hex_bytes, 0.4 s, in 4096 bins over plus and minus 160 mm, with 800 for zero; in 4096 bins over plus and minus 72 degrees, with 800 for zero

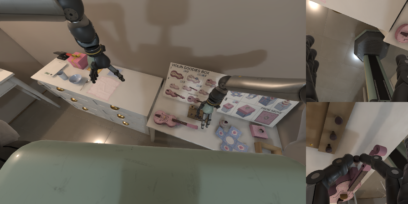R 339 706 292, -19 95 -24, 20 -21 -96, 8, tips 0 -14 144, 23 80 145, 0 11 145, -23 88 140. L -238 403 386, 0 100 0, 100 0 -6, 126, tips 0 76 145, 23 -74 147, 0 -74 147, -23 -74 147. Base. Camera 797, 0 86 51, 100 0 0

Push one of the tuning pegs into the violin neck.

7197F48166C181A3F5FFF8008008008008008008008008008008008008027FB802800800800000800800800800800800800800800800800800800800800
